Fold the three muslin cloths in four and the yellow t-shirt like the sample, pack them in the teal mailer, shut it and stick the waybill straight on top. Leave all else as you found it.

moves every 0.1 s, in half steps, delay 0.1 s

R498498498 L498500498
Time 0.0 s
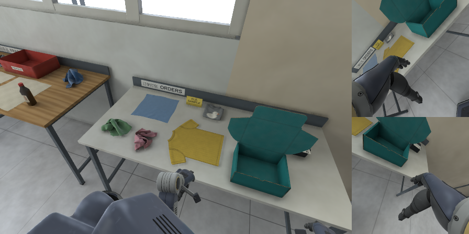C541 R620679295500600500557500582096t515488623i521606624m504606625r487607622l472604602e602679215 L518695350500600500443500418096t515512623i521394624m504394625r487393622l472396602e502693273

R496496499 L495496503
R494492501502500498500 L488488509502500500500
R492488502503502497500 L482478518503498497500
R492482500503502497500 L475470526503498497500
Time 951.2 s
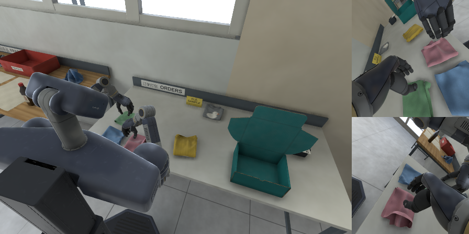C541 R438696432500600500406500535034t515523624i521571625m504572625r487572622l472574610e488700377 L421694481500600500402500518033t515478625i521429626m504429625r488428621l473426609e355664428

B514557487
B513553488
B511548489
B510543490
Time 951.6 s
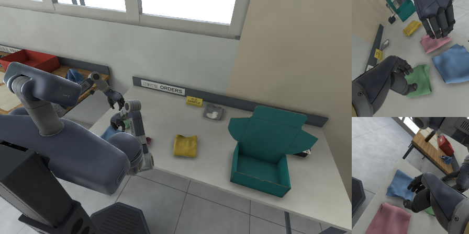C541 R420696444500600500408500538034t515523624i521571625m504572625r487572622l472574610e466700387 L404694493500600500402500521033t515478625i521429626m504429625r488428621l473426609e336664443

B509537491
B507530493
B505523495
B503516497
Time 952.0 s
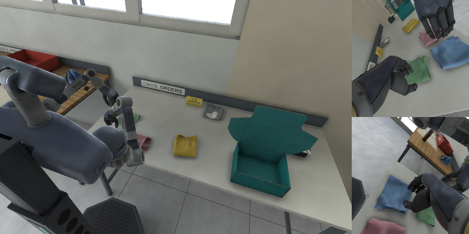C541 R408696452500600500409500541034t515523624i521571625m504572625r487572622l472574610e451701395 L394694502500600500403500524033t515478625i521429626m504429625r488428621l473426609e322664455

B502508498
hold
hold
hold
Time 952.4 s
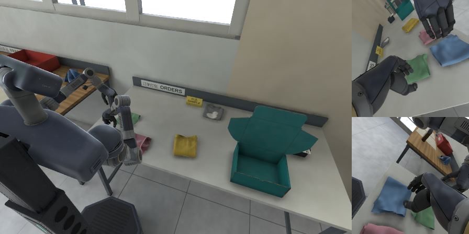C541 R407696453500600500409500541034t515523624i521571625m504572625r487572622l472574610e449701396 L393694502500600500403500524033t515478625i521429626m504429625r488428621l473426609e321664456

hold
hold
hold
hold
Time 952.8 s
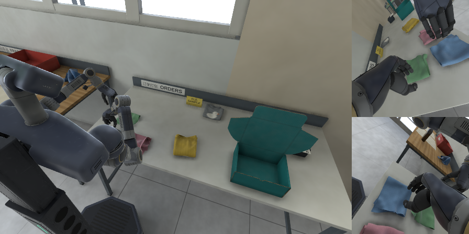C541 R407696453500600500409500541034t515523624i521571625m504572625r487572622l472574610e449700396 L392694503500600500403500524033t515478625i521429626m504429625r488428621l473426609e321664456

hold
R492502500 L506502499
R480504504 L511508502500502500500
R469508509500498500500 L515516505
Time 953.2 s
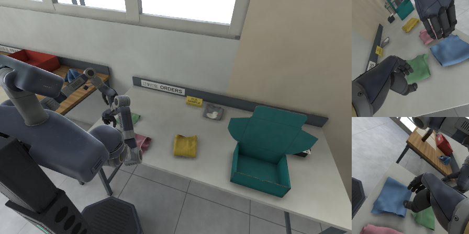C541 R405697453500600500409500541034t515523624i521571625m504572625r487572622l472574610e449700396 L393694503500600500403500524033t515478625i521429626m504429625r488428621l473426609e321664456

R461512511500496500500 L520522508500504500500
R455518512500496500500 L524526507
R454522512500496500500 L524530509502504500500
R457526511 L522532507502506500500
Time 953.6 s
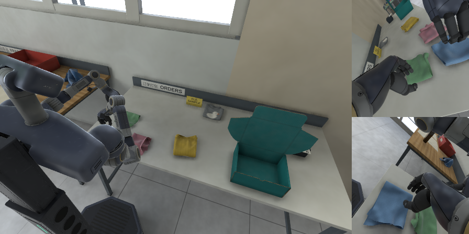C541 R395701457500600499408500538034t515523624i521571625m504572625r487572622l472574610e446699398 L398701505500600500404500527033t515478625i521429626m504429625r488428621l473426609e327665458

R461528511502496500500 L520532506500506500500
R467530507502496502500 L517534504500506500500
R473532506500496502500 L515534503
R480534504500496500500 L511534502502504500500
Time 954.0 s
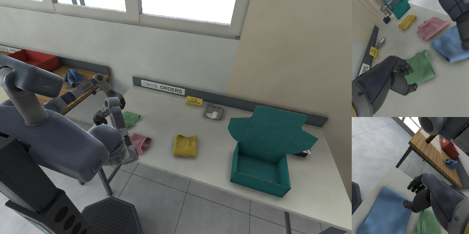C541 R387708459500600500407500536034t515523624i521571625m504572625r487572622l472574610e443700398 L402708507500600500405500531033t515478625i521429626m504429625r488428621l473426609e333667458

R486534501 L506534501502506500500
R492536500502498502500 L503536497
R498538498 L502536498
R502538498500498500500 L500532498
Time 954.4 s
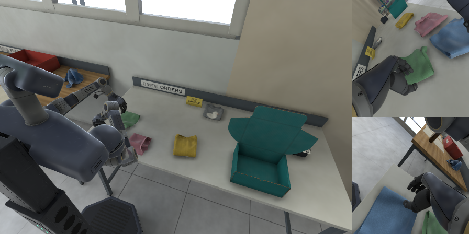C541 R385715460500600500406500534034t515523624i521571625m504572625r487572622l472574610e443701396 L403716507500600500406500534033t515478625i521429626m504429625r488428621l473426609e335668458

R502536498 L500528498e506502501
R502526498 L501522496
R502520498 L502514498
R502516498 L501512496
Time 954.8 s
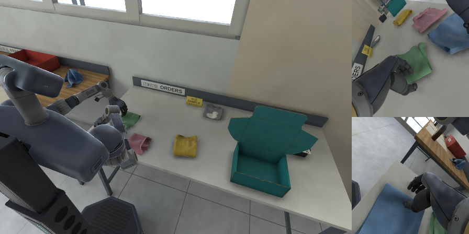C541 R385722460500600500406500533034t515523624i521571625m504572625r487572622l472574610e443703393 L403722508500600500406500534033t515478625i521429626m504429625r488428621l473426609e335670457

R502514498 L502514498
R502514498 L500514498
R502514498 L500512498
L500508498
